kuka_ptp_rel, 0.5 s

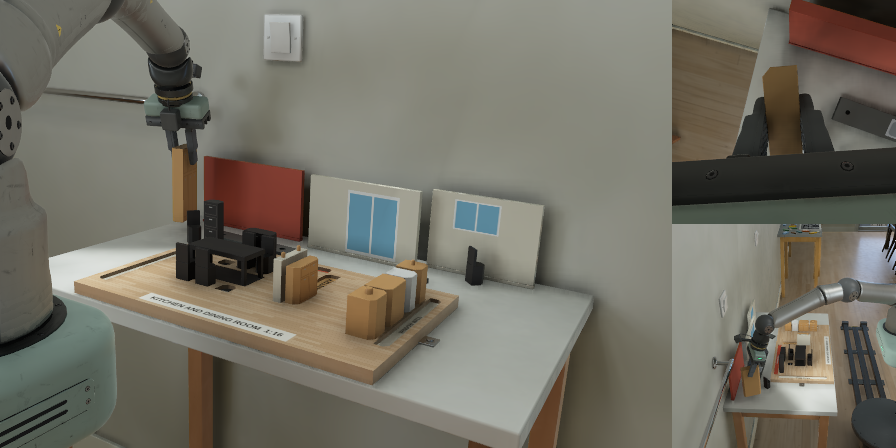R joints -33 64 -9 43 6 53 7, 731 382 150, 32 12 -94, 35 -94 0, 24. Torso joints 529. Base. Camera -236 -490 360, 85 46 -25, 49 -87 5

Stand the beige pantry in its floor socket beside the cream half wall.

PTP_REL {A1 1.97, A2 -18.40, A3 -3.20, A4 22.83, A5 2.44, A6 -3.76, A7 -4.36}
GRIP(11.6)
